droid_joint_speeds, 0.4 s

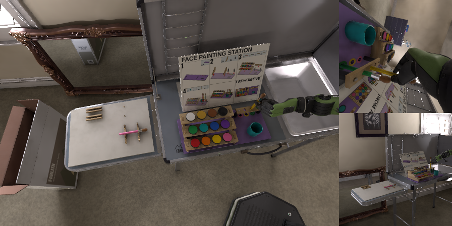R joints -25 72 101 7 -8, 513 -434 949, 85 -33 -41, 38 93 3, 0, tips 15 36 124, 16 57 125, 7 45 63, -10 43 56. Torso joints 717. Base. Camera 670 86 1691, 21 -35 -91, -88 -47 -2

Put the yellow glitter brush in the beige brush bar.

[0.02, -0.07, 0.05, -0.14, -0.03, 1.00, 0.000, 0.000, 0.000, 0.000, 0.000, 0.000, 0.000, 0.000, 0.000, 0.000, 0.000, 0.000, 0.000, 0.000, 0.000, 0.000]
